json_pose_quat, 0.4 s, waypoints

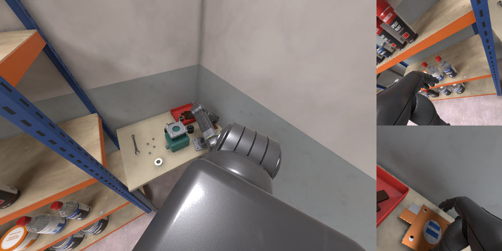R 236 -685 50, -2 -5 -100, -50 -87 6, 96, tips 15 -12 123, 24 106 124, 6 106 125, -10 40 66, -21 39 60. L 329 198 143, 0 0 -100, -100 8 0, 96, tips 15 12 123, 21 -106 124, 4 -106 125, -13 -107 122, -28 -104 102. Base. Head -58 47. Camera 31 -69 716, 36 -57 -74, -85 -53 0
{"right": {"position": [0.236, -0.685, 0.050], "rotation": [0.028, 0.966, -0.257, -0.005], "gripper": 0.096, "thumb": [0.015, -0.012, 0.123], "index": [0.024, 0.106, 0.124], "middle": [0.006, 0.106, 0.125], "ring": [-0.010, 0.040, 0.066], "little": [-0.021, 0.039, 0.060]}, "left": {"position": [0.329, 0.198, 0.143], "rotation": [0.001, -0.677, 0.736, -0.002], "gripper": 0.096, "thumb": [0.015, 0.012, 0.123], "index": [0.021, -0.106, 0.124], "middle": [0.004, -0.106, 0.125], "ring": [-0.013, -0.107, 0.122], "little": [-0.028, -0.104, 0.102]}, "base": [0.000, 0.000, 0.000], "head": [-1.013, 0.827]}

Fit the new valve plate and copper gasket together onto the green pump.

{"right": {"position": [0.236, -0.686, 0.026], "rotation": [0.024, 0.967, -0.252, -0.009], "index": [0.023, 0.105, 0.124], "ring": [-0.010, 0.041, 0.066]}, "head": [-1.012, 0.826]}
